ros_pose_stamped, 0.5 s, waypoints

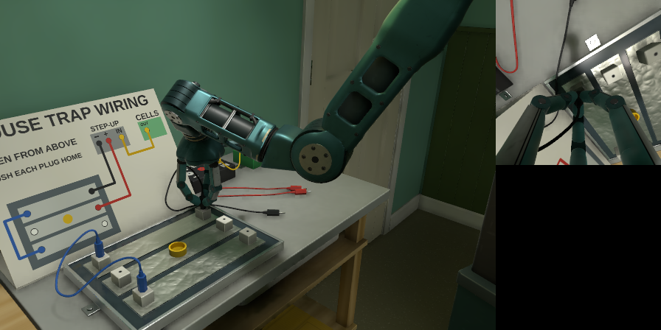R 468 206 70, 0 0 -100, -71 71 0, 6, tips 0 -11 152, 10 6 151, -10 6 152. Camera -305 535 510, 80 -46 -40, -50 -87 0
pose: {position: {x: 0.4679, y: 0.2056, z: 0.0699}, orientation: {x: -0.383, y: 0.924, z: 0.000, w: 0.001}}
gripper: {position: 0.0061}
thumb: {thumb_x: 0.0000, thumb_y: -0.0106, thumb_z: 0.1518}
index: {index_x: 0.0100, index_y: 0.0058, index_z: 0.1512}
middle: {middle_x: -0.0104, middle_y: 0.0060, middle_z: 0.1520}

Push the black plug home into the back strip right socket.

pose: {position: {x: 0.4675, y: 0.2049, z: 0.0707}, orientation: {x: -0.383, y: 0.924, z: 0.000, w: 0.001}}
gripper: {position: 0.0191}
thumb: {thumb_x: 0.0000, thumb_y: -0.0191, thumb_z: 0.1524}
index: {index_x: 0.0170, index_y: 0.0099, index_z: 0.1518}
middle: {middle_x: -0.0169, middle_y: 0.0094, middle_z: 0.1528}
